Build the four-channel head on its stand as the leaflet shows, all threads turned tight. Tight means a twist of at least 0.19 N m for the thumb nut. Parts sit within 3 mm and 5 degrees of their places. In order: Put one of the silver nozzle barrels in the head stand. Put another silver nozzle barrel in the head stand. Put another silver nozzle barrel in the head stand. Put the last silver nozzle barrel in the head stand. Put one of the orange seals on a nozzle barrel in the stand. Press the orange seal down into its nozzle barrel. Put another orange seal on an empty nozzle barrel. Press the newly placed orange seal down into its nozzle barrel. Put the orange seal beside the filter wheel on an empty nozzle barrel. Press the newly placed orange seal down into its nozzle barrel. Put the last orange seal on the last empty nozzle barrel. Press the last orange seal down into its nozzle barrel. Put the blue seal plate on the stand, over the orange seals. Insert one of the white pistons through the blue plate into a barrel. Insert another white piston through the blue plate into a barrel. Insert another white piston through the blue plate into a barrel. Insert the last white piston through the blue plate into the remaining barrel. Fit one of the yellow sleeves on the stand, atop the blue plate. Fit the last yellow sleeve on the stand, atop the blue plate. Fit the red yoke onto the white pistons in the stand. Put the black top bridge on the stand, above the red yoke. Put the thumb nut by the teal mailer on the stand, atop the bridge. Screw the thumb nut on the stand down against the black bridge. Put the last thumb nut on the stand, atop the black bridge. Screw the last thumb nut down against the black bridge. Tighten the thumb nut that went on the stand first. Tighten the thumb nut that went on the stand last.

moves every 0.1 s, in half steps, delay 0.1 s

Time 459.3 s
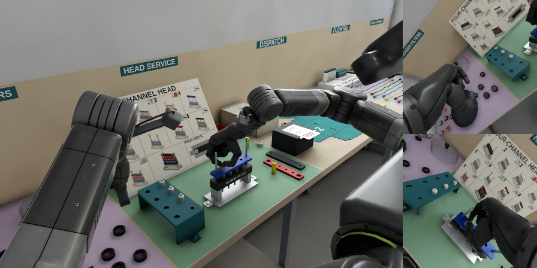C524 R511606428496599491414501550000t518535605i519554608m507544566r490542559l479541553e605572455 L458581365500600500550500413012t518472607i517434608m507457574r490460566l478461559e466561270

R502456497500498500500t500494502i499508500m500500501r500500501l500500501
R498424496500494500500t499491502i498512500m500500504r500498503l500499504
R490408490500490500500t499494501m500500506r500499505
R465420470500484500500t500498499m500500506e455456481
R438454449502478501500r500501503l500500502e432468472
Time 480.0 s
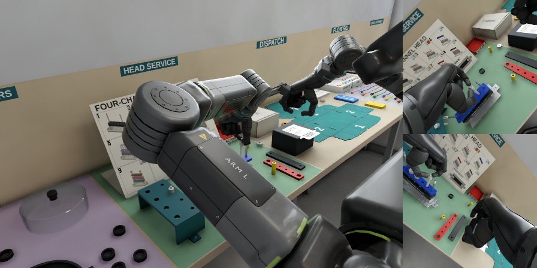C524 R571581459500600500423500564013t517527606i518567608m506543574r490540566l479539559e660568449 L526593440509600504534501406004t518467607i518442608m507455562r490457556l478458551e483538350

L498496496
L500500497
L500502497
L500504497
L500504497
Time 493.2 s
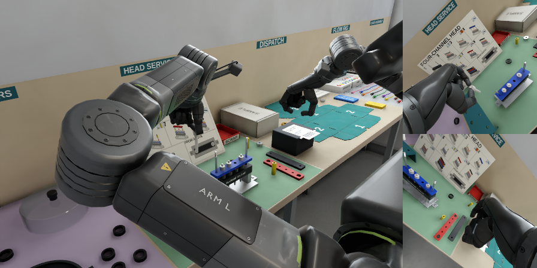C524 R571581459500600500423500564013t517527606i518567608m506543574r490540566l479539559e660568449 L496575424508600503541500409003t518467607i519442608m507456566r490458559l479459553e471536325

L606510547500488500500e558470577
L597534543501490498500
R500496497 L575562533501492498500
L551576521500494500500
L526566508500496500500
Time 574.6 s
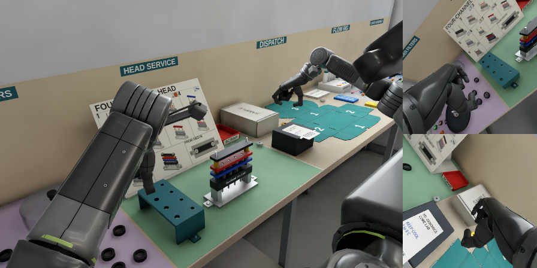C524 R584599526499600500410500543025t516519607i517575608m506543574r490540566l479539559e645571455 L468581373500600500550500413016t517475606i517431607m506457574r490459566l478461560e462562280

hold
R498496499
hold
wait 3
B501496500
B502489500
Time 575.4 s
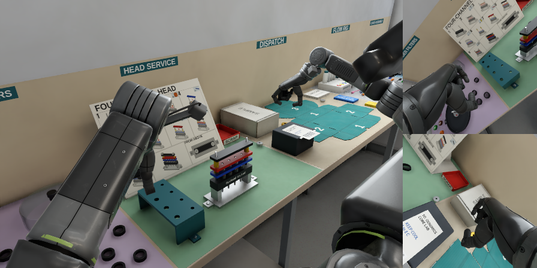C524 R583599526500600500410500543025t516519607i517575608m506543574r490540566l479539559e645571455 L468581373500600500550500413016t517475606i517431607m506457574r490459566l478461560e462562280

B504481500
B506474500
B507467500
R503500500 B508460500
B510454501
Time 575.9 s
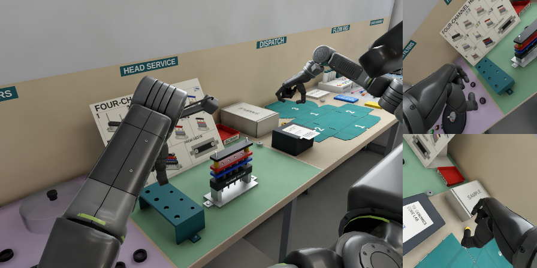C524 R590599535500600500410500543025t516519607i517575608m506543574r490540566l479539559e652571463 L475581381500600500550500413016t517475606i517431607m506457574r490459566l478461560e469562289

B511450501
B511445500
B512440500
B514436500
B514434500
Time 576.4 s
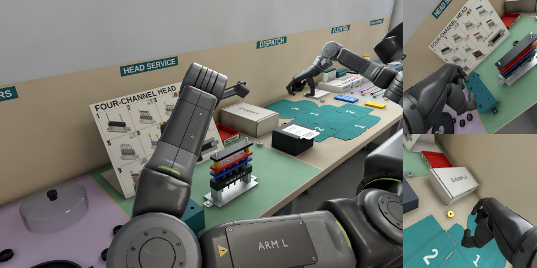C524 R607598557500600500410500543025t516519607i517575608m506543574r490540566l479539559e670571486 L492581403500600500550500413016t517475606i517431607m506457574r490459566l478461560e487562311

B514433500
B514433501
B514433501
B514433500
B514436500
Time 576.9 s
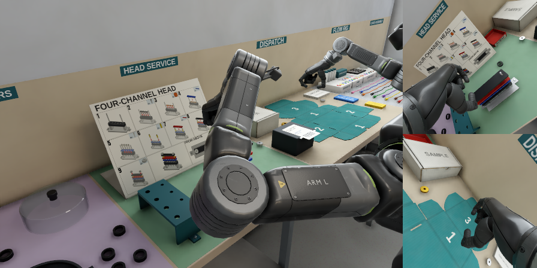C524 R630599586500600500410500543025t516519607i517575608m506543574r490540566l479539559e693571515 L516581432500600500550500413016t517475606i517431607m506457574r490459566l478461560e510562340

B513438500
B512442501
B511446500
B510452500
B509457500
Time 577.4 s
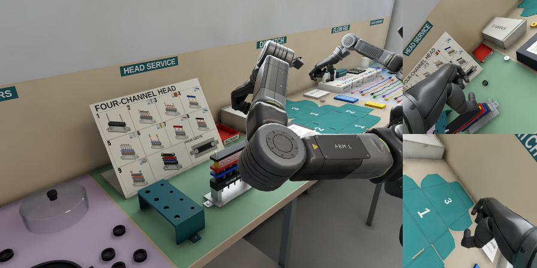C524 R651599612499600500410500543025t516519607i517575608m506543574r490540566l479539559e713571541 L536581459500600500550500413016t517475606i517431607m506457574r490459566l478461560e530562366

B508463501
B507470500
B505478500
B503485500
hold
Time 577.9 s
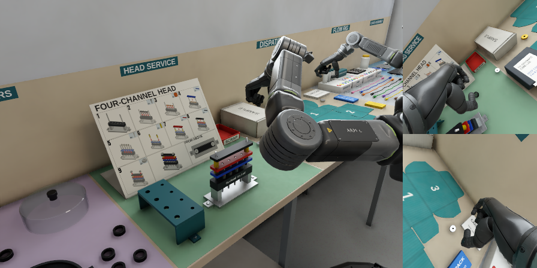C524 R663599627499600500410500543025t516519607i517575608m506543574r490540566l479539559e725571556 L548581474500600500550500413016t517475606i517431607m506457574r490459566l478461560e542562380

hold
hold
hold
R502500501
hold
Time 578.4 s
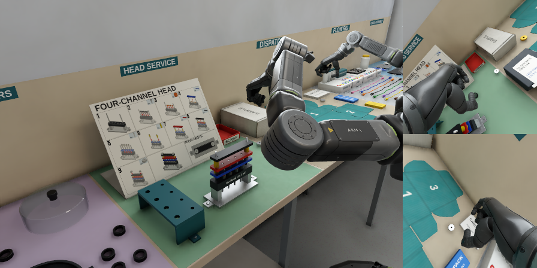C524 R663598627500600500410500543025t516519607i517575608m506543574r490540566l479539559e726571557 L548581474500600500550500414016t517475606i517431607m506457574r490459566l478461560e543562382

hold
hold
hold
R500514497t500503500i500497500
R500536497t500502499i500497499r500500499
R498566496t500501500i500498500r500500499
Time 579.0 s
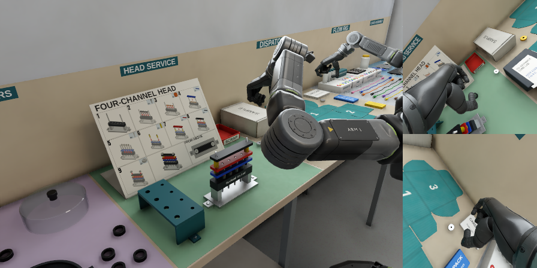C524 R663599628499600500410500543024t516520607i517574608m506543574r490540566l479539559e726572557 L549581474500600500550500413016t517475606i517431607m506457574r490459566l478461560e543562382

R495586497t500501499i500498499
R496596495t500504499i500495499m500500498r500500498l500501498
R498590496t500500499i500500501m500500501r500500501l500500501
R498568496501500498500t500500501m500500501r500500501l500500501
R498546496
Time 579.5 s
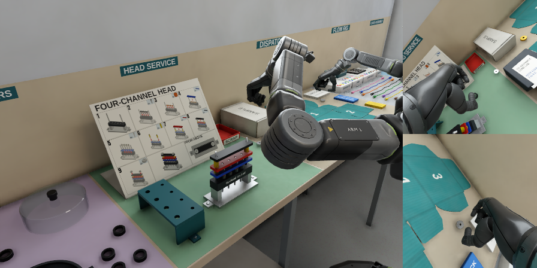C524 R662620627500600500410500543018t516523606i517569607m506543573r490540565l479539559e729580556 L549581474500600500550500413016t517475606i517431607m506457574r490459566l478461560e543562382

R500522497i500501500
hold
R501498498
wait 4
R500508497
R499520494e503502500
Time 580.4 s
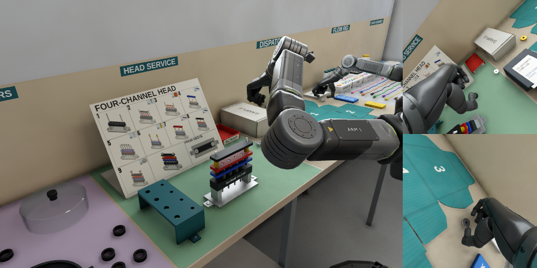C524 R662627627500600500410500543020t516522607i517572608m506543574r490540566l479539560e729583556 L549581474500600500550500413016t517475606i517431607m506457574r490459566l478461560e543562382

R499526494
R501522498
R501514498
hold
hold
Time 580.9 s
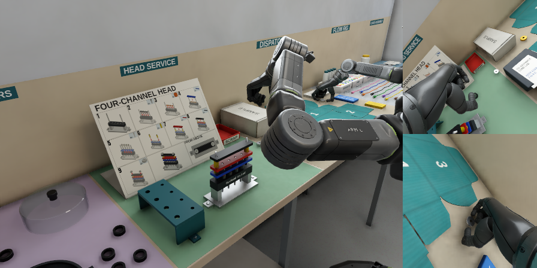C524 R662632627500600500410500543020t516522607i517572608m506543574r490540566l479539560e729584556 L549581474500600500550500413016t517475606i517431607m506457574r490459566l478461560e543562382

R501498498
hold
Rt501505500i501495500
hold
Ri501495500
Ri500495500
Ri500495500
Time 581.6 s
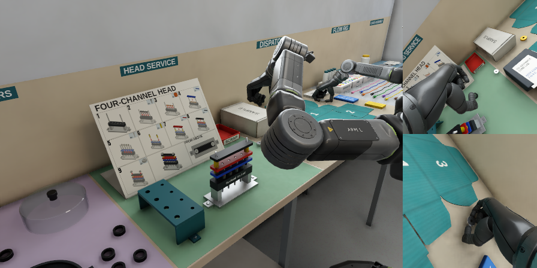C524 R662632627500600500410500543013t517527607i518566608m506543574r490540566l479539560e729584556 L549581474500600500550500413016t517475606i517431607m506457574r490459566l478461560e543562382

Ri499500500
Rt500500499i500499499m500500499r500500499l500500499
Rt500503498i501497498m500500497r500500497l500500498
Rt500505497i501494497l501500497
Rt500504498m500500497r500500497
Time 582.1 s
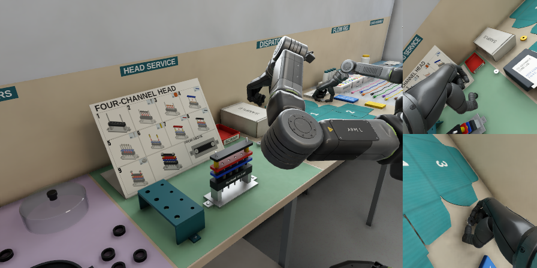C524 R662632627500600500410500543012t517527606i518564607m506543572r490540564l479539558e729584556 L549581474500600500550500413016t517475606i517431607m506457574r490459566l478461560e543562382

Rt500505499i501493498m500500497r500500497l501501497
Rm500500497r500500497
Rm500500497r500500497l500500498
Rt501505498m500500497r500500497l500500498
hold
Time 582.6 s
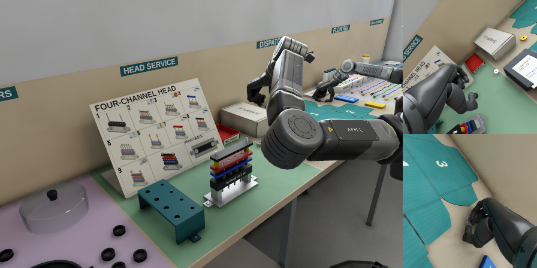C524 R662632627500600500410500543010t517528607i518564608m506543568r490540560l479540555e729584556 L549581474500600500550500413016t517475606i517431607m506457574r490459566l478461560e543562382

R501494498m500500497r500501497l500501498
R499478494
R492460487
R477444464500496500500t500505498m500501498r499501499l500501499
R462438439500494500500
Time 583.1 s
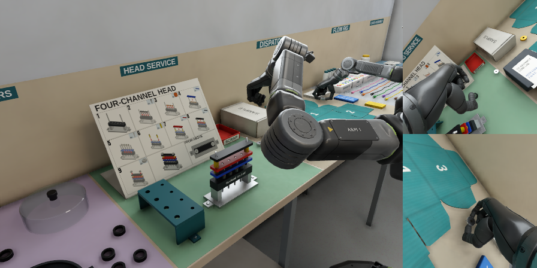C524 R661628626500600500409500543010t518529607i518564608m506544565r490541557l479541552e730583556 L549581474500600500550500413016t517475606i517431607m506457574r490459566l478461560e543562382

R452436419500492500500
R446440413500492500500m500501499r500501499l500501499e516478494
R445444412500492500500e506478499
R443444411499492502500e500480500
R444446409499492502500e493484503
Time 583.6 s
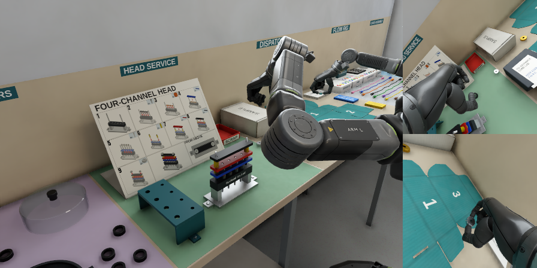C524 R648613606500600501407500536011t518529607i518564608m506545562r490542556l478542551e734578555 L549581474500600500550500413016t517475606i517431607m506457574r490459566l478461560e543562382

R444446409499492502500e487482505
R444448409500492500500
R444448409498492499500
R443448408500492500500
R444450409500492500500
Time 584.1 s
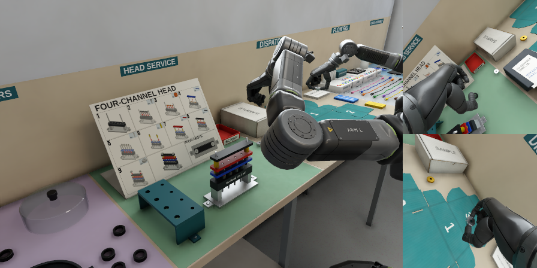C524 R634601584500600500405500530011t518529607i518564608m506545562r490542556l478542551e730574556 L549581474500600500550500413016t517475606i517431607m506457574r490459566l478461560e543562382

R444448409500490500500
R444450409498490499500e450468509
R443450411499492502500
R444452409499492502500
R446452410499492502500
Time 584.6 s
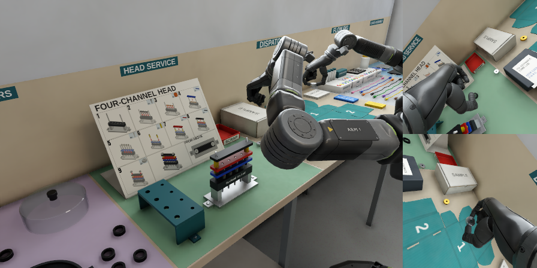C524 R620589562500600500403500523011t518529607i518564608m506545562r490542556l478542551e719567558 L549581474500600500550500413016t517475606i517431607m506457574r490459566l478461560e543562382

R450456415500492500500
R460464435500494500500
R473476454500496500500
R487486476
hold
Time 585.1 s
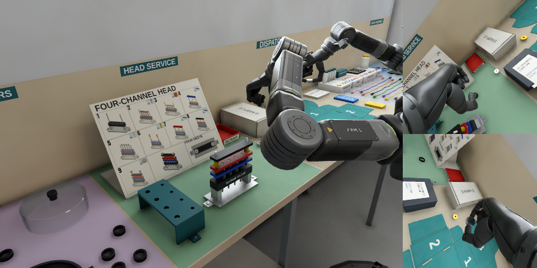C524 R610581545500600500402500518011t518529607i518564608m506545562r490542556l478542551e705561558 L548581474500600500550500413016t517475606i517431607m506457574r490459566l478461560e543562382

hold
hold
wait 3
R504498501
hold
hold
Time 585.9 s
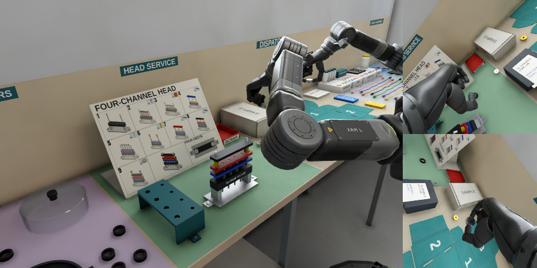C524 R609581545500600500402500518011t518529607i518564608m506545562r490542556l478542551e704561558 L549581474500600500550500413016t517475606i517431607m506457574r490459566l478461560e543562382

hold
R503498500
B499504500
Rt499505498i501493497r500501500 B498511500
B496519500
B494526500
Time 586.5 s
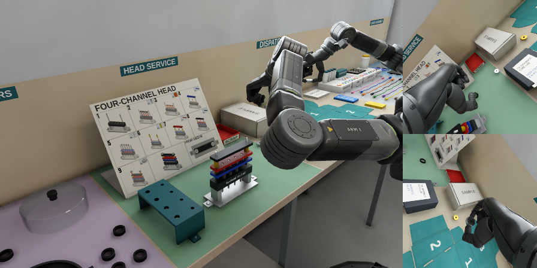C524 R609581544500600500402500518011t518529607i518564608m506545562r490542556l478542551e704561557 L548581473500600500550500413016t517475606i517431607m506457574r490459566l478461560e542562380

B492533501
B491540501
B490546500
B489550500
B488556501
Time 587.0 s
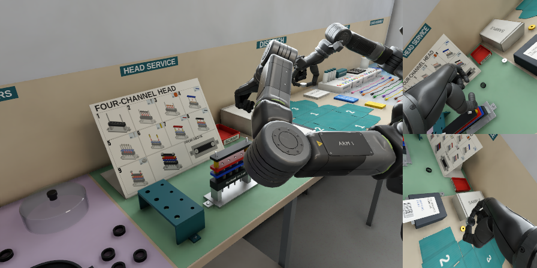C524 R597581528500600500402500518011t517529607i518564608m506545562r490543556l478542551e692561542 L536581457500600500550500414016t517475606i517431607m506457574r490459566l478461560e530562365

B487559501
B486563501
B486565501
B486567500
B485567500
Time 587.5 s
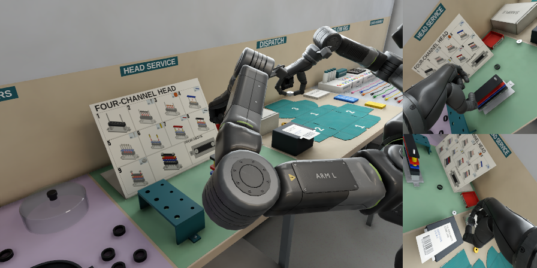C524 R576581502500600500402500518011t517529607i518564608m506545562r490543556l478542551e671561515 L515581431500600500551500414016t517475606i517431607m506457574r490459566l478461560e510562338

B485566501
B486566501
B486564501
B487560501
B488556501
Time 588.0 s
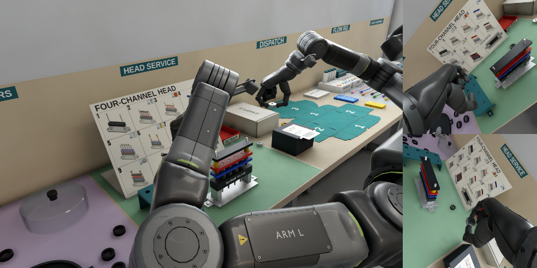C524 R553581473500600500402500517011t517529607i518564608m506545562r490543556l478542551e649561487 L493581401500600500551500414016t517475606i517431607m506457574r490459566l478461560e488562309

B489551500
B489546500
B491541500
B493534501
B494526500
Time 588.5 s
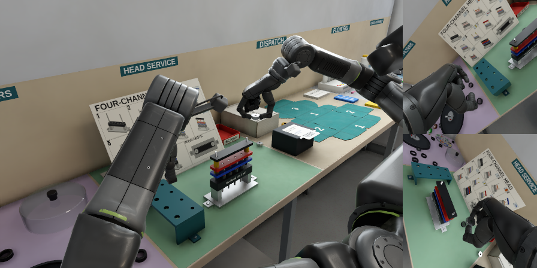C524 R537581451500600500402500517011t517529607i518564608m506545562r490543556l478542551e632561465 L476581379500600500551500414016t517475606i517431607m506457574r490459566l478461560e471562287

B495519500
B497512500
hold
hold
hold
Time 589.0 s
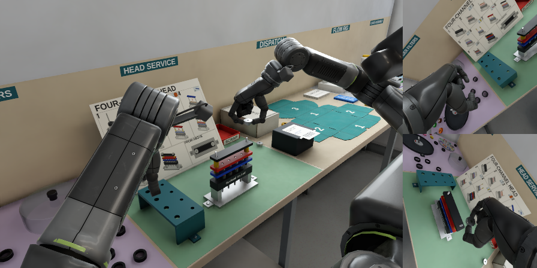C524 R531581443500600500401500517011t517529607i518564608m506545562r490543556l478542551e626561457 L471581371500600500551500414016t517475606i517431607m506457574r490459566l478461560e466562280

hold
hold
hold
hold
hold
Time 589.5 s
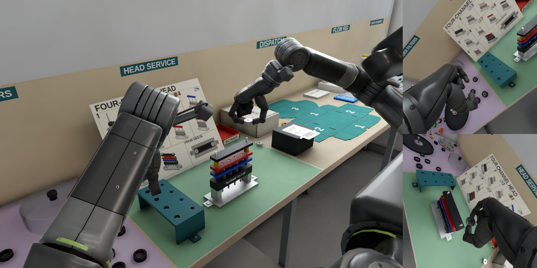C524 R531581443500600500401500517011t517529607i518564608m506545562r490543556l478542551e626561458 L471581372500600500551500414016t517475606i517431607m506457574r490459566l478461560e466562279

R503500500
R502514501
R500528503
R501536506
R501534506
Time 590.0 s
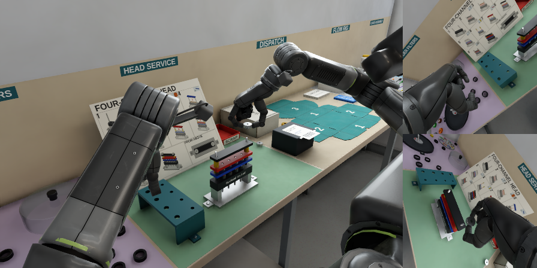C524 R531585444500600500401500517011t517529607i518564608m506545562r490543556l478542551e626563458 L471581372500600500551500414016t517475606i517431607m506457574r490459566l478461560e466562279

R502526501
R501516498
R501508498
R503508500
hold
